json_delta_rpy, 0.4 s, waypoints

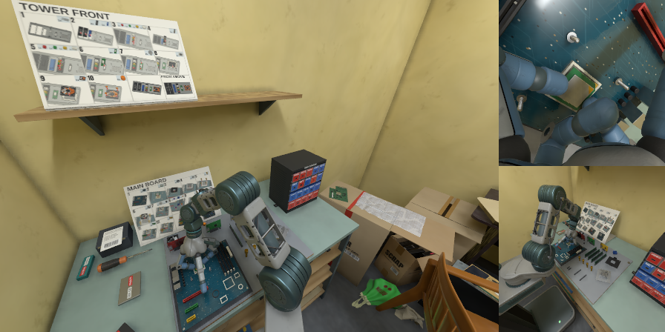R 478 110 27, -26 16 -95, 3 99 15, 26, tips 0 -31 129, 124 0 138, 0 14 135, 23 0 98. Base. Camera 19 118 739, 76 -44 -48, -50 -87 0

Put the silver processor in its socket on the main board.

{"arm": {"position": {"x": 0.0, "y": 0.0, "z": 0.1}, "grip": 0.18, "thumb": {"thumb_x": 0.0, "thumb_y": -0.5, "thumb_z": 0.5}, "index": {"index_x": 0.0, "index_y": 0.0, "index_z": -0.2}, "middle": {"middle_x": 0.0, "middle_y": 3.5, "middle_z": 2.1}, "ring": {"ring_x": 0.1, "ring_y": 0.0, "ring_z": 0.3}}, "base": {"forward": 0.2, "left": 0.0, "turn_left": 0.0}}
